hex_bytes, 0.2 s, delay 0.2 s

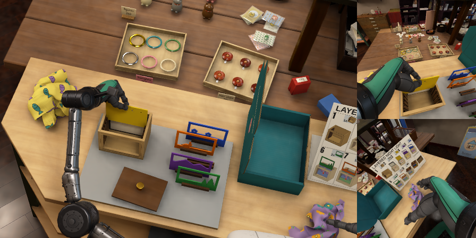R 575 1395 613, -39 65 65, 92 31 24, 96, tips 15 -12 123, 21 106 124, 4 106 125, -13 107 122, -28 104 102. L -35 1486 1014, 56 83 -4, -10 2 -100, 0, tips 15 -38 124, 17 -52 126, 6 -44 66, -10 -41 60, -22 -40 54. Base. Camera 1694, 7 84 54, 100 -9 0

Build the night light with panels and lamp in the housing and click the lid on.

80080080080080080000080080080080080080080080080080080080080080080075C8018F4800800800FFB800800800800800800800800800800800800800800800800800800
